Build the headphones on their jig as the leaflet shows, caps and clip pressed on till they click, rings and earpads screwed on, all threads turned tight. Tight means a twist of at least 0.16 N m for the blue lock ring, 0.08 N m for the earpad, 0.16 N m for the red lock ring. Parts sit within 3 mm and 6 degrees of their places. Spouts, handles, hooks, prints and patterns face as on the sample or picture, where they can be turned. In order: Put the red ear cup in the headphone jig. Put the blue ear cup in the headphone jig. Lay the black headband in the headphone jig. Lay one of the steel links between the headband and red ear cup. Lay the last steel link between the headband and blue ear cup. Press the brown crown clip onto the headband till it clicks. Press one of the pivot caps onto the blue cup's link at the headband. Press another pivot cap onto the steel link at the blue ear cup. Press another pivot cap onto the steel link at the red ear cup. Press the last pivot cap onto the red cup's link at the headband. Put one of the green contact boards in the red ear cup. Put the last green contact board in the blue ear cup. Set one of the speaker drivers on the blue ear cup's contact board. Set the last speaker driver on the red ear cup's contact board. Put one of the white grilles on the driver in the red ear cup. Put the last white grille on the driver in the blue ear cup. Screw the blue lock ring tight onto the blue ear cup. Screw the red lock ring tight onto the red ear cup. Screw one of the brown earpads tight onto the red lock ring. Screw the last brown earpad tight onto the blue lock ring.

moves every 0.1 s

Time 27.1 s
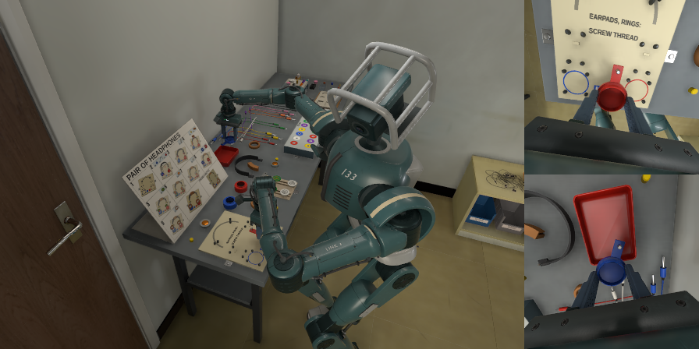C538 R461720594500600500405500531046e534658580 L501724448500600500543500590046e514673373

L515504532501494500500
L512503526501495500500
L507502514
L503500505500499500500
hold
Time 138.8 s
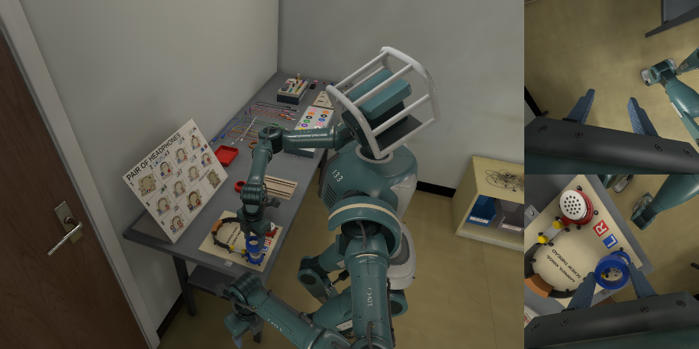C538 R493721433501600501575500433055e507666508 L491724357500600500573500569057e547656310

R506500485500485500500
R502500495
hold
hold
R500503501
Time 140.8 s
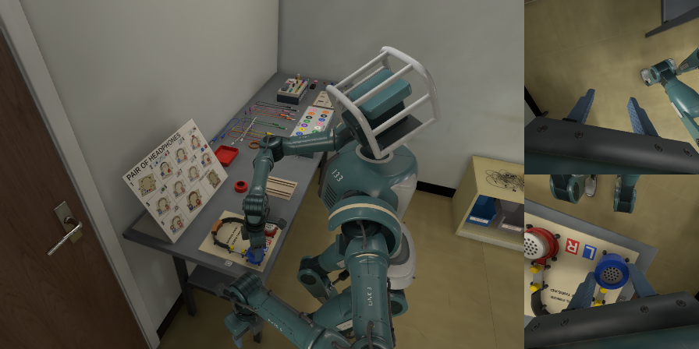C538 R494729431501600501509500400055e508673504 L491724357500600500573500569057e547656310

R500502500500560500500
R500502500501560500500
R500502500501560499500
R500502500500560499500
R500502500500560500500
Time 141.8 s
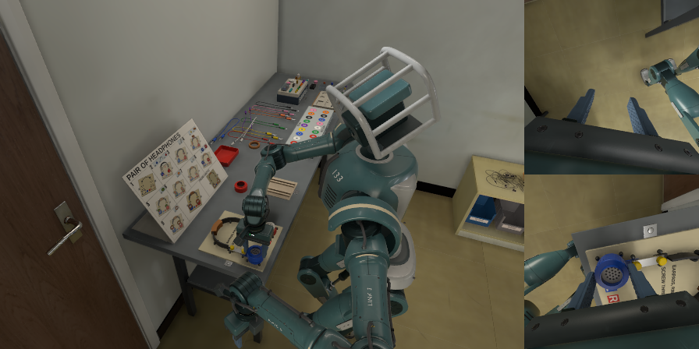C538 R494729430500600500410500544055e510681503 L491724357500600500573500569057e548656310

R500501501500559499500
R500501501500559499500e502505499
R500501501500560499500
R500501501500559499500e501502500
R500501501500559499500e499498501
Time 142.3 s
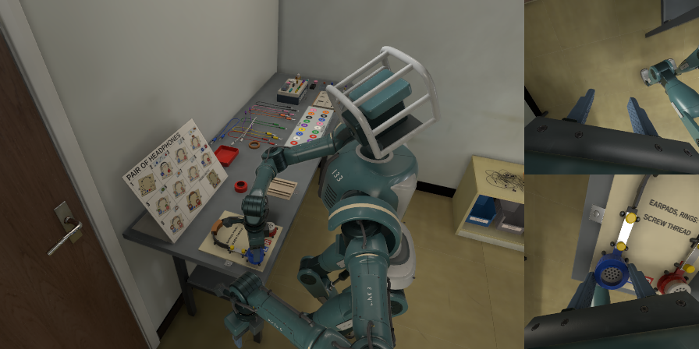C538 R494729431500600501494499600055e511684502 L491724357500600500573500569057e547656310

R500501501500559500500
R500501501500559500500e501502501
R500501501500559500500e500500500
R500501501500559500500
R500501501500559500500
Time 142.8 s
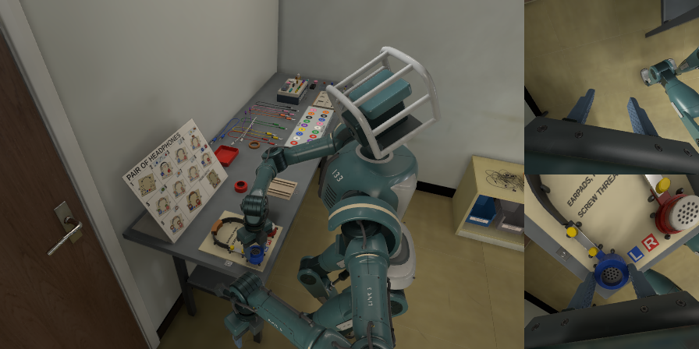C538 R494730431500600500584499554055e511685503 L491724357500600500573500569057e547656310

R500501501500555500500
R500501501501535500500
R500501501501515500500
R500501501500503500500
hold
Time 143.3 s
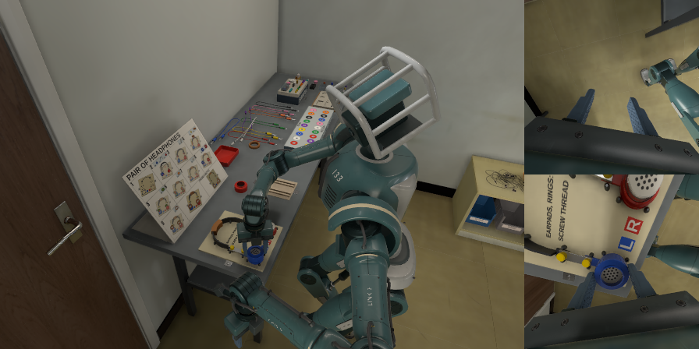C538 R494730431500600500599499514055e513688502 L491724357500600500573500569057e547656310

hold
R500501501501503500500
R500501501501507500500
R500501501500506500500
hold
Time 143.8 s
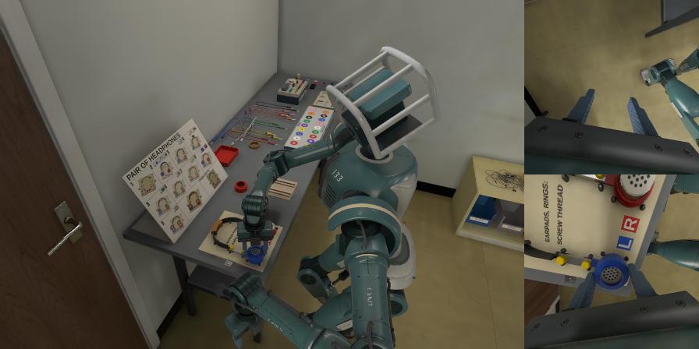C538 R494730431501600500600499507055e513688502 L491724357500600500573500569057e547656310

hold
R500501501501499500510
R500501501501499500509
hold
hold
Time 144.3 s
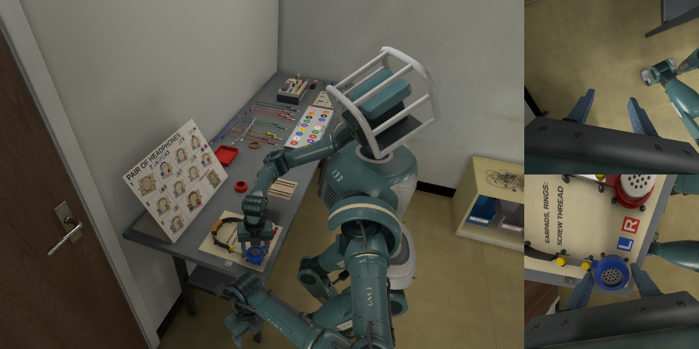C538 R494730431501600501600499508064e513689502 L491724357500600500573500569057e547656310

R500499500500496500500
R500499499500476500500
R500499499500453500500
R499499500500441500500
R499500500499439500500
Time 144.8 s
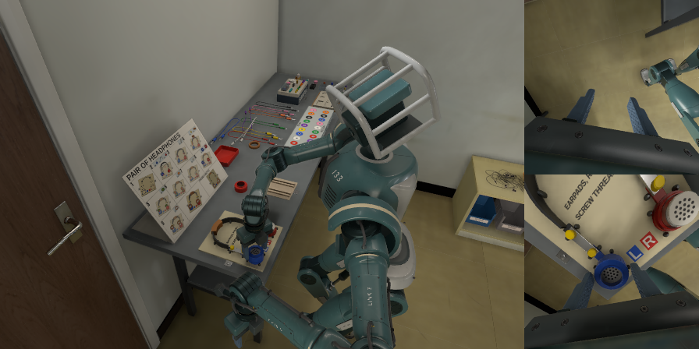C538 R494729431500600501574499567064e511684502 L491724357500600500573500569057e547656310

R500500500499439499500
R500500499500439500500
R500500499500439500500
R500500499500439500500
R500500500499439500500
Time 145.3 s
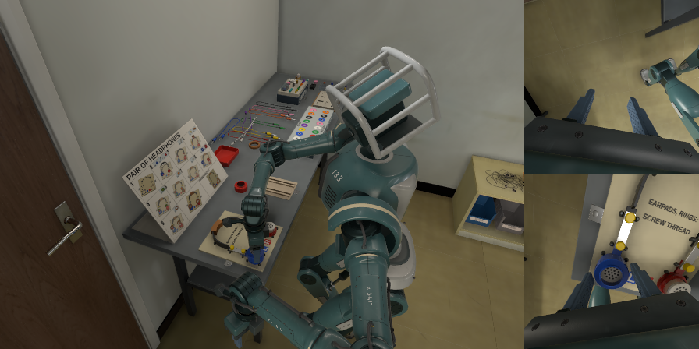C538 R493730431501600501474499597064e509678503 L491724357500600500573500569057e547656310

R501500500499439500500e498493501
R501500500500438500500
R501500499500438500500
R500500499500439500500
R501500500500439500500
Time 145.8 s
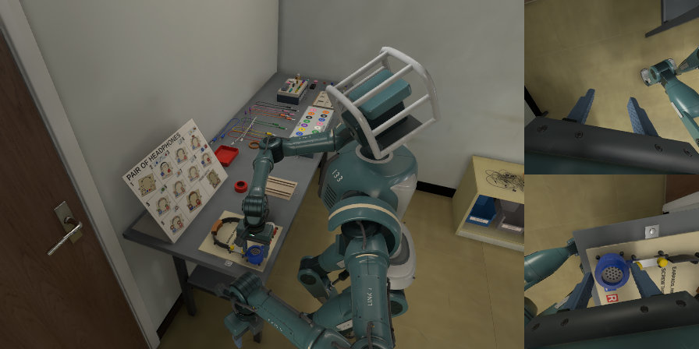C538 R494730431501600501402500520064e508673503 L491724357500600500573500569057e548656310

R501500500499439500500
R501500500499439499500
R500500500500439500500
R500500500500438500500
R501500501500439500500
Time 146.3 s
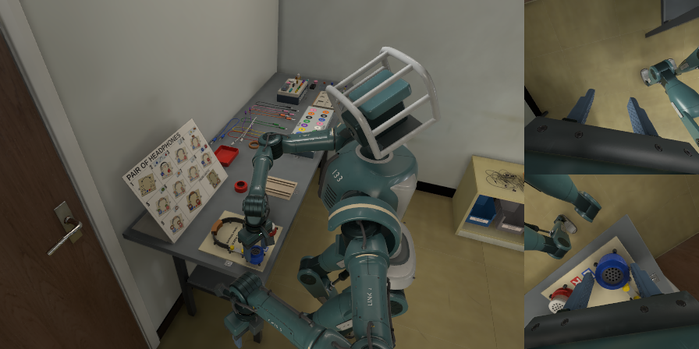C538 R494730431501600501437501422064e507669504 L491724357500600500573500569057e548656310

R500500501500439500500
R500500501500438500500
R500500500500438500500
R500500500500439499500e500499500
R499500500500439499500
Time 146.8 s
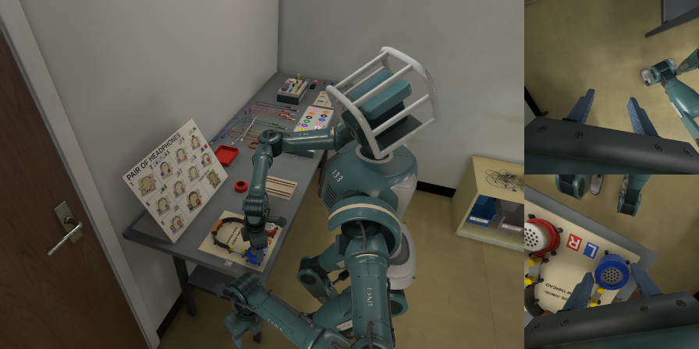C538 R494730431501600501541501409064e507667504 L491724357500600500573500569057e548656310

R499500501499439500500
R500500501499442500480
R500500501500463500500
R500500500500486500500
hold
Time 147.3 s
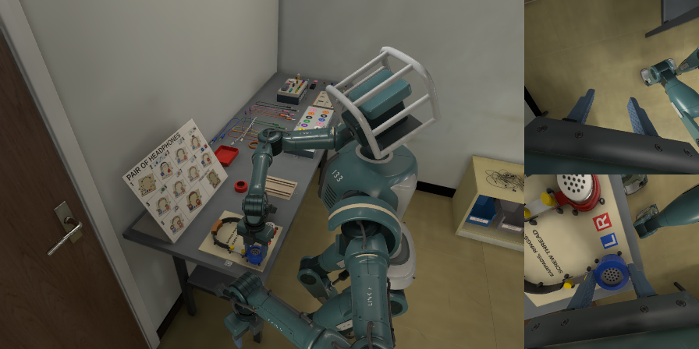C538 R494730431501600500588499453055e507666504 L491724357500600500573500569057e547656310

R500500499500504500500
R500500499500524500500
R500500500501547500500
R500500500501559500500
R500501500500561500500
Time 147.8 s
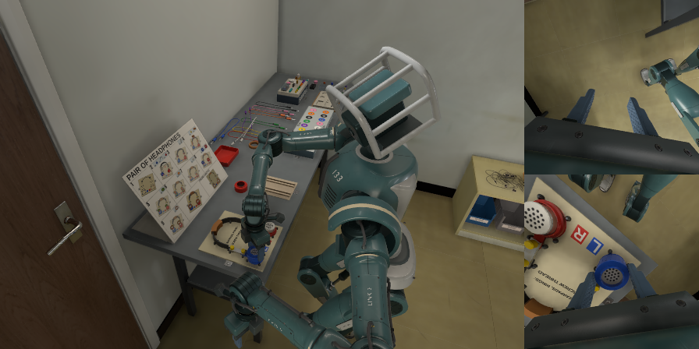C538 R494730431501600501541500409055e507666504 L491724357500600500573500569057e548656310

R500501500500561501500
R500501500500561500500
R500501500501562500500e501509498
R500501500501562500500
R500501500501562500500
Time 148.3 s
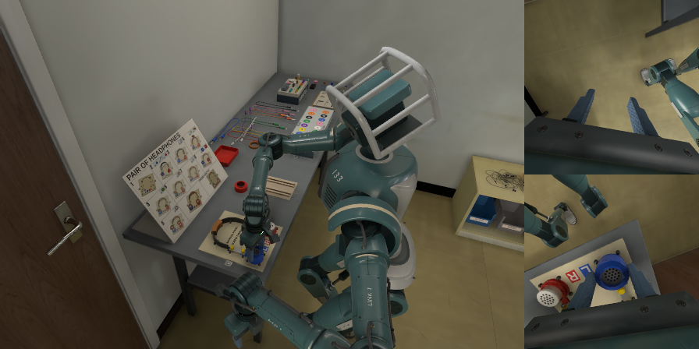C538 R494730430500600500437500422055e507670504 L491724357500600500573500569057e548656310

R500501501500561499500
R500501501500561499500
R500501501501561500500
R499501501501562500500
R499501501501562499500
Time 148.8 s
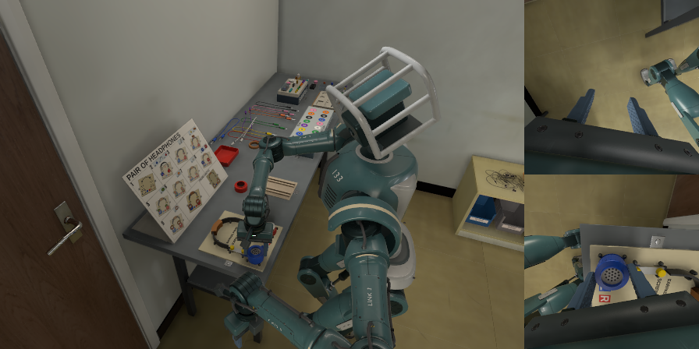C538 R494730430500600500402500521055e508673504 L491724357500600500573500569057e548656310

R500501501500561499500
R500501501500561500500e502510499
R500501501500562500500
R500501501500562499500
R500501500500561499500
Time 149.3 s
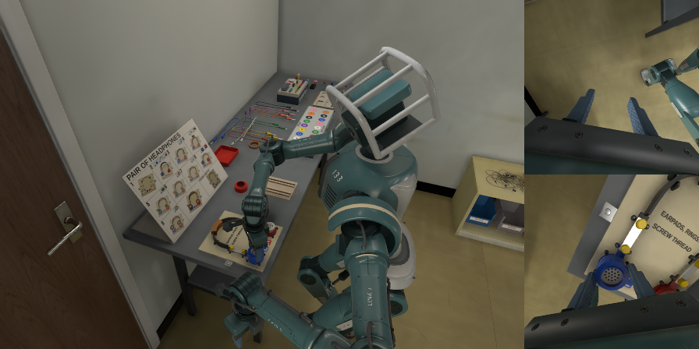C538 R493730431500600501474500597055e509677504 L491724357500600500573500569057e547656310

R500501500500561499500
R501501500500561500500e504514498
R501501501500561500500
R501501500500562500500
R500501500500562500500
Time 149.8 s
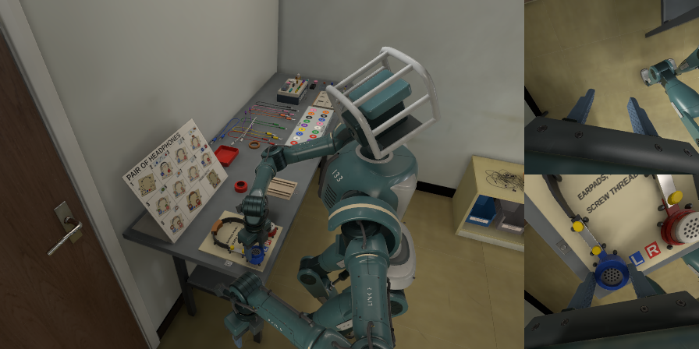C538 R494730431501600501574499567055e511683503 L491724357500600500573500569057e548656310

R500501500500562500500
R500501500500558500500
R500501500500537500500
R500501500500514500500
hold
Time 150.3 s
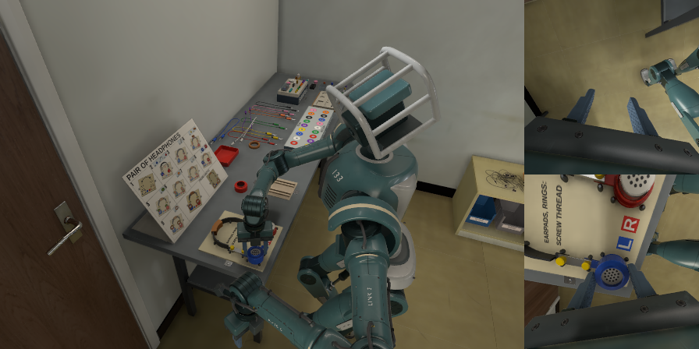C538 R494730431501600501600499507055e512688502 L491724357500600500573500569057e548656310

hold
R500501500500500500510
R500501500500500500509
hold
hold
R500500500500496500500
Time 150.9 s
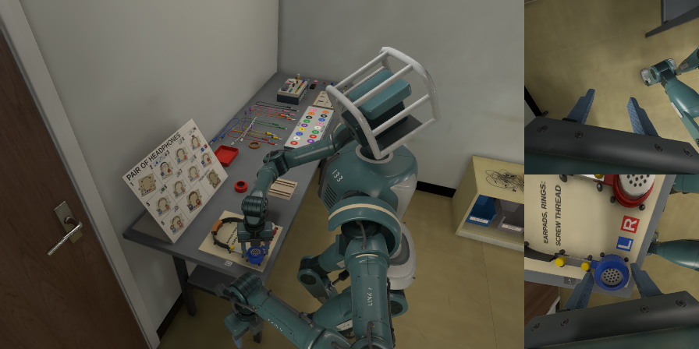C538 R494730431501600501600499507064e513688502 L491724357500600500573500569057e548656310

R499499500500477500500
R499499500500457500500
R500499500500446500500
R500500500500444500500
R500500499499444500500
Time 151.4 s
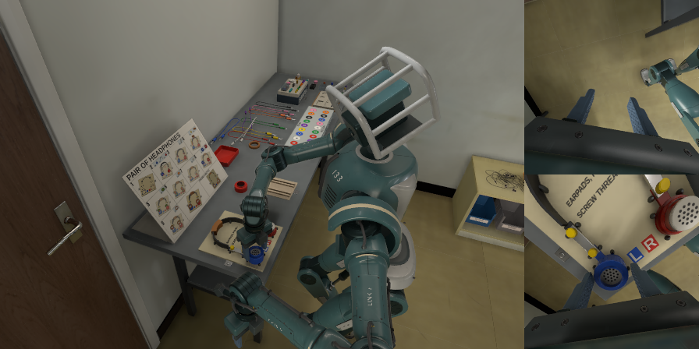C538 R494730431501600501571499570064e511683503 L491724357500600500573500569057e548656310

R500500499499444500500
R500500499499443500500e498493501
R500500499500443500500
R500500500500444500500
R500499500500444500500
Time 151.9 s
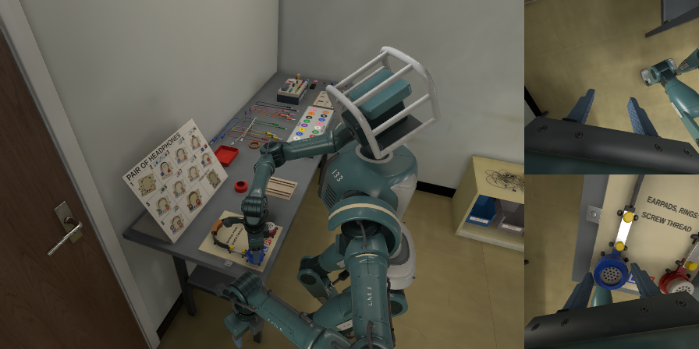C538 R494730431501600501478499598064e509678503 L491724357500600500573500569057e547656310

R500500500499444500500
R500500499499444500500
R501500499500443500500
R501500500500443500500
R501500500500443500500
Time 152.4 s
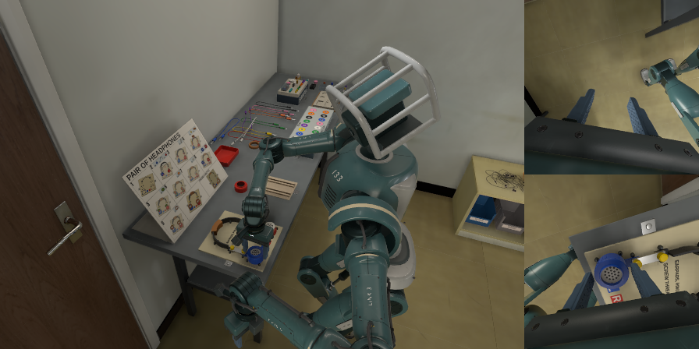C538 R494730430501600501406500533064e508673503 L491724357500600500573500569057e547656310

R500500500500444500500
R501499500499444500500
R501500500499444500500
R500500501500444500500
R500500500500443500500
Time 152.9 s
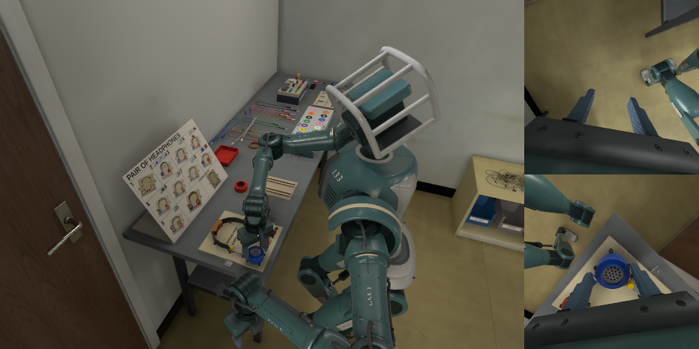C538 R494730431500600501422501438064e507670504 L491724357500600500573500569057e547656310

R500500500500444500500
R500500501500444500500
R500500501500444500500e500499501
R500500500500447500480
R501500500500466500500
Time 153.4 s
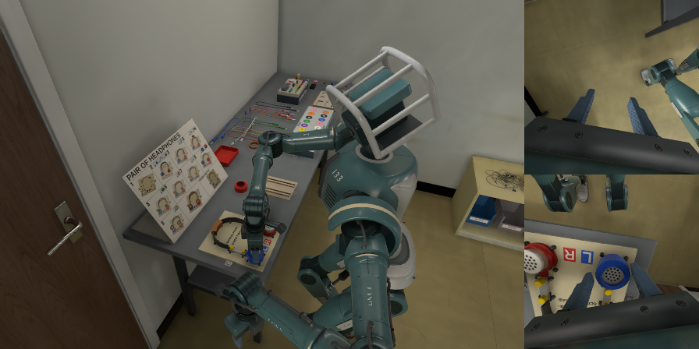C538 R494730431500600501509501400062e507668504 L491724357500600500573500569057e547656310

R500500500500487500500
hold
R500500500500504499500
R500501500500524500500
R500501499500546500500
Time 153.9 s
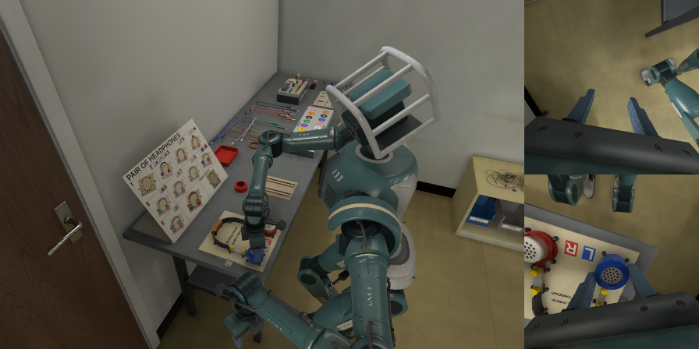C538 R494730431500600501508501400055e507668504 L491724357500600500573500569057e547656310

R500501500500558500500
R500501500500561500500
R500501500500561500500
R500501500501561500500
R500501500501560499500
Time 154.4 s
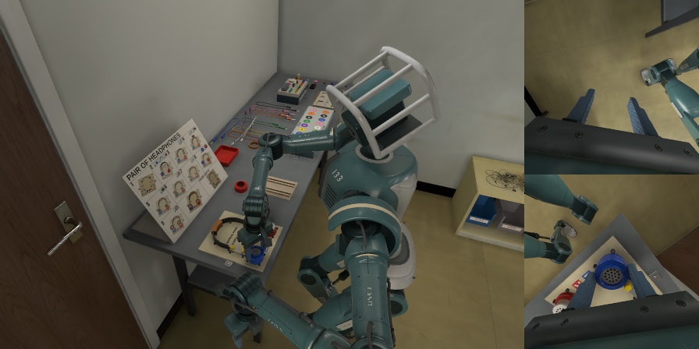C538 R494730431500600501416501445055e507670504 L491724357500600500573500569057e547656310

R500501500500560500500
R500501500500561500500e502511500
R500501500500561500500
R499501501500561499500
R500501501500561499500
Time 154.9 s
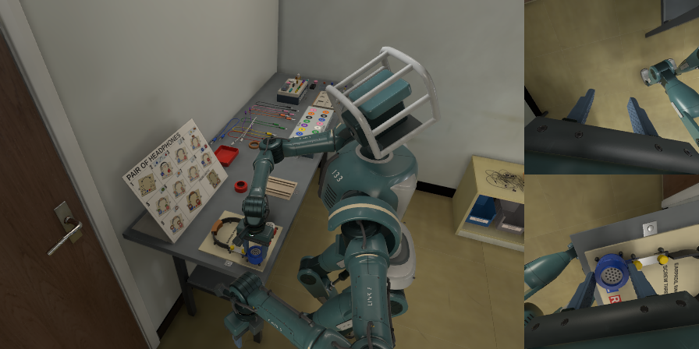C538 R494730430501600500412500548055e508675504 L491724357500600500573500569057e547656310

R500501501501560500500
R500501501501561500500
R499501500500561500500
R499501501500561500500
R500502501500560500500e504514499
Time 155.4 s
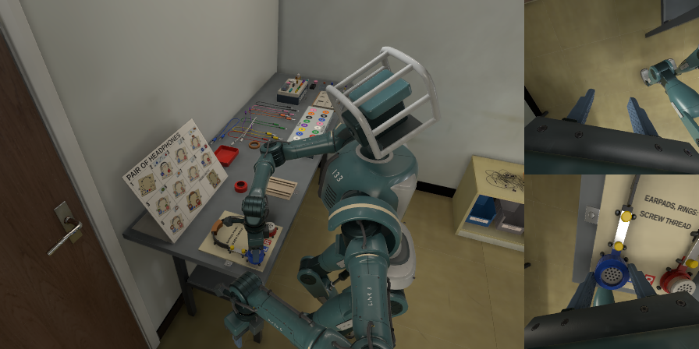C538 R494730431500600501502499600055e509679503 L491724357500600500573500569057e548656310

R500502501500561500500
R500502501500561500500
R500502501500558499500
R500502500500547499500
R500502500501534500500
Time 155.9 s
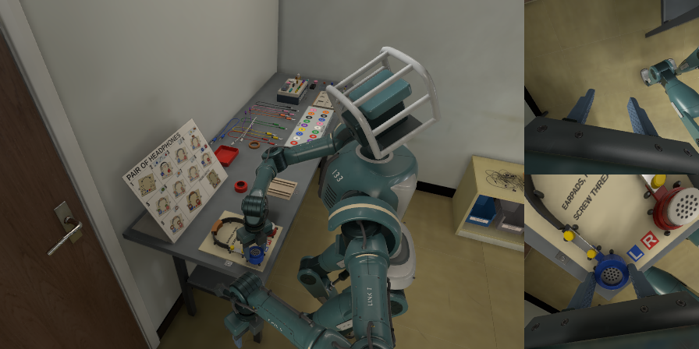C538 R493730431501600500586500552055e511685503 L491724357500600500573500569057e548656310

R501502501501519500500
hold
hold
R501501501500498499500
R501500500500495499510
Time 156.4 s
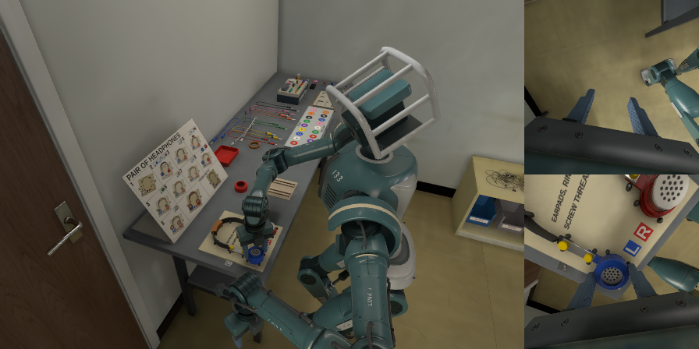C538 R494730431500600500592500538055e512686502 L491724357500600500573500569057e547656310

hold
hold
R500500500500499500500
R500498500
R500488501500499500500
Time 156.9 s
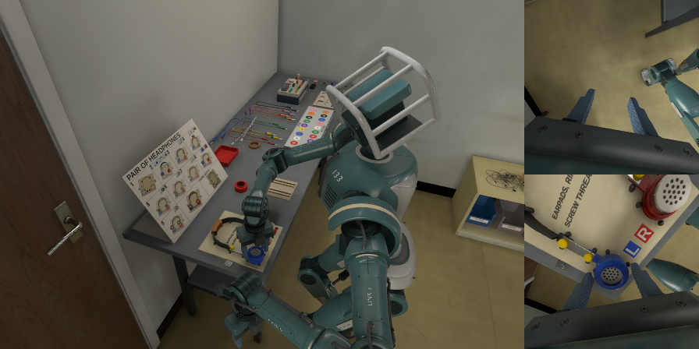C538 R494730431501600500591499542065e512686502 L491724357500600500573500569057e548656310

R499478503500497500504
R498479512500489500500e494480512
R496487523501479500500e495475525
R494493536501469500500e499478535
R492496545500460500500
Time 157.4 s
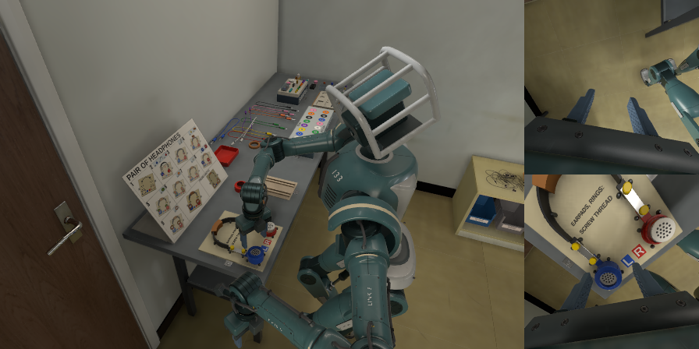C538 R492722440501600501576499565069e510676511 L491724357500600500573500569057e548656310

R490498554500453500500
R489499559500449500500
R489499561500447500500
R489500561500447500500
R489500560501447500500
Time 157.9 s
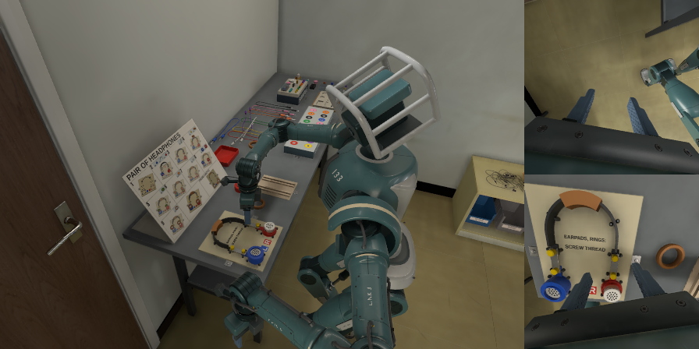C538 R487722470500600500497500600069e518671537 L491724357500600500573500569057e548656310

R489500561501447500500
R489500560500446500500
R489501560500446500500
R489501559501447500500
R490502557501449500500
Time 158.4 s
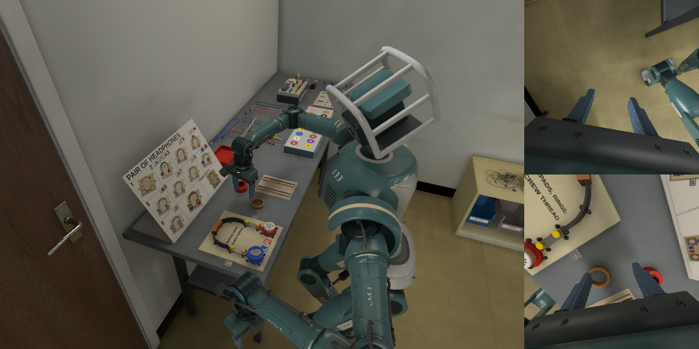C538 R481722501500600500417500555069e532668556 L491724357500600500573500569057e548656310

R490505554500452500500
R491509548500456500500
R494514535500464500500
R496517521500473500500
R498513510500485500500
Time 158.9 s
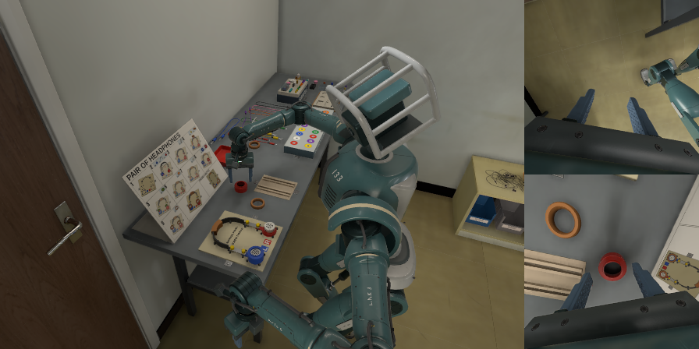C538 R477727522500600500401500488069e540668562 L491724357500600500573500569057e548656310

R499506503501494500500
hold
hold
hold
hold
R500502500
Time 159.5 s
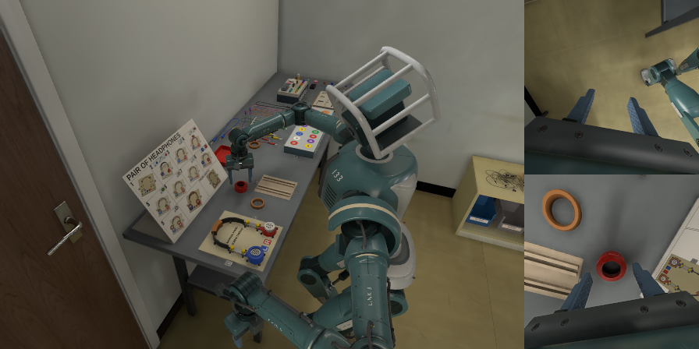C538 R477729523500600500401501483069e540668562 L491724357500600500573500569057e547656310

R500504500
R501508500
R500510500
R500512500
R500511500499500501474
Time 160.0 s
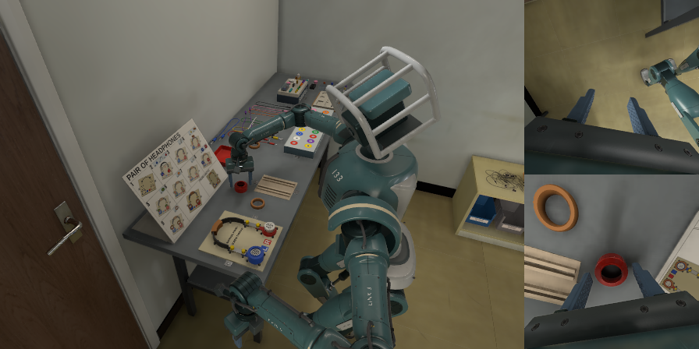C538 R477733523500600500401501483068e540670562 L491724357500600500573500569057e547656310

R500507500
R500502500500500500500
hold
R500498500
R501491499500497500500
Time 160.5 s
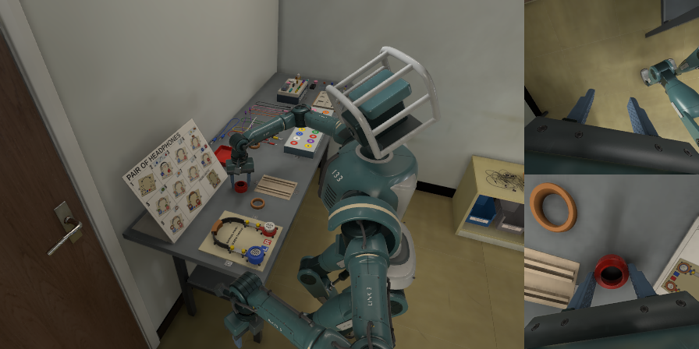C538 R477734523500600500402500483055e540671562 L491724357500600500573500569057e547656310

R502482497500491500500
R505478488500482500500
R510479478500472500500
R516484466501462500500
R521488456501454500500
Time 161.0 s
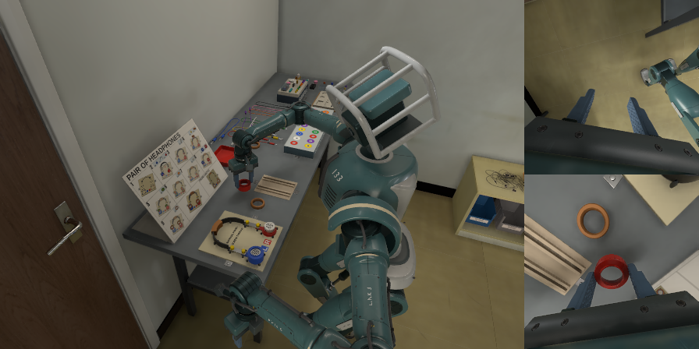C538 R482724512500600500420500440055e539667562 L491724357500600500573500569057e547656310

R523493450500450500500
R524496448500448499500
R525498447500447499500
R525498447500447500500
R525498447500447500500
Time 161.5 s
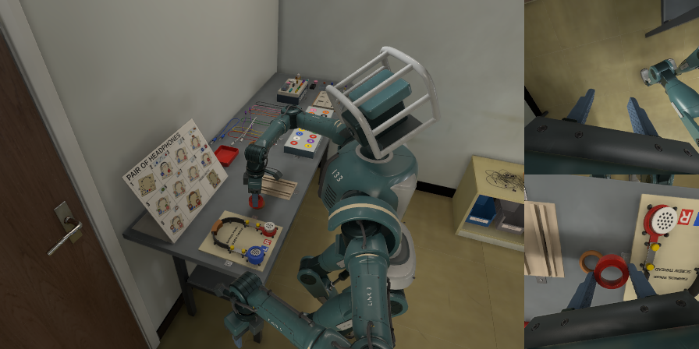C538 R495722485500600500503500400055e529667553 L491724357500600500573500569057e547656310

R524499448500448500500
R522499452500452499500
R520498457500457499500
R516498466500466500500
R512499475500475500500
